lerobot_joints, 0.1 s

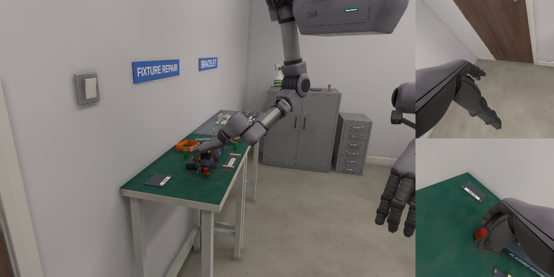R joints -20 -6 83 -53 -47 82, 318 -307 38, 4 -6 -100, 59 -80 7, 35, tips 15 21 124, 23 71 125, 5 71 125, -11 41 66, -27 37 59. L joints -20 22 121 13 -63 12, 382 348 206, 0 0 -100, -100 0 0, 96, tips 15 12 123, 26 -105 124, 5 -106 125, -16 -106 122, -40 -102 103. Torso joints 680. Base. Camera 924 469 476, -59 -75 -30, -79 62 1
{"right_j1.pos": -19.7, "right_j2.pos": -6.2, "right_j3.pos": 83.0, "right_j4.pos": -53.0, "right_j5.pos": -47.3, "right_j6.pos": 82.1, "right_grip.pos": 36, "right_thumb_x.pos": 15.1, "right_thumb_y.pos": 21.0, "right_thumb_z.pos": 124.2, "right_index_x.pos": 22.6, "right_index_y.pos": 70.6, "right_index_z.pos": 125.5, "right_middle_x.pos": 5.0, "right_middle_y.pos": 71.1, "right_middle_z.pos": 125.3, "right_ring_x.pos": -11.4, "right_ring_y.pos": 40.6, "right_ring_z.pos": 65.8, "right_little_x.pos": -27.0, "right_little_y.pos": 37.3, "right_little_z.pos": 59.4, "left_j1.pos": -19.8, "left_j2.pos": 21.8, "left_j3.pos": 121.0, "left_j4.pos": 13.2, "left_j5.pos": -62.9, "left_j6.pos": 12.4, "left_grip.pos": 100, "left_thumb_x.pos": 15.0, "left_thumb_y.pos": 12.0, "left_thumb_z.pos": 123.1, "left_index_x.pos": 25.9, "left_index_y.pos": -105.4, "left_index_z.pos": 124.4, "left_middle_x.pos": 5.0, "left_middle_y.pos": -106.2, "left_middle_z.pos": 125.3, "left_ring_x.pos": -16.1, "left_ring_y.pos": -106.3, "left_ring_z.pos": 121.7, "left_little_x.pos": -39.7, "left_little_y.pos": -102.0, "left_little_z.pos": 103.2, "t1.pos": 680.0, "forward.pos": 0.0, "left.pos": 0.0, "turn_left.pos": 0.0}

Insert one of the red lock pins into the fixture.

{"right_j1.pos": -19.3, "right_j2.pos": -6.2, "right_j3.pos": 82.0, "right_j4.pos": -53.7, "right_j5.pos": -47.8, "right_j6.pos": 83.7, "right_grip.pos": 23, "right_thumb_x.pos": 15.7, "right_thumb_y.pos": 28.0, "right_thumb_z.pos": 123.1, "right_index_x.pos": 22.7, "right_index_y.pos": 68.1, "right_index_z.pos": 124.8, "right_middle_x.pos": 5.0, "right_middle_y.pos": 68.5, "right_middle_z.pos": 124.3, "right_ring_x.pos": -11.5, "right_ring_y.pos": 40.5, "right_ring_z.pos": 65.9, "right_little_x.pos": -27.4, "right_little_y.pos": 38.0, "right_little_z.pos": 58.7, "left_j1.pos": -19.8, "left_j2.pos": 21.9, "left_j3.pos": 121.0, "left_j4.pos": 13.2, "left_j5.pos": -62.9, "left_j6.pos": 12.4, "left_grip.pos": 100, "left_thumb_x.pos": 15.0, "left_thumb_y.pos": 12.0, "left_thumb_z.pos": 123.1, "left_index_x.pos": 25.9, "left_index_y.pos": -105.4, "left_index_z.pos": 124.4, "left_middle_x.pos": 5.0, "left_middle_y.pos": -106.2, "left_middle_z.pos": 125.3, "left_ring_x.pos": -16.1, "left_ring_y.pos": -106.3, "left_ring_z.pos": 121.7, "left_little_x.pos": -39.7, "left_little_y.pos": -102.0, "left_little_z.pos": 103.2, "t1.pos": 680.0, "forward.pos": -0.2, "left.pos": -0.1, "turn_left.pos": 0.0}
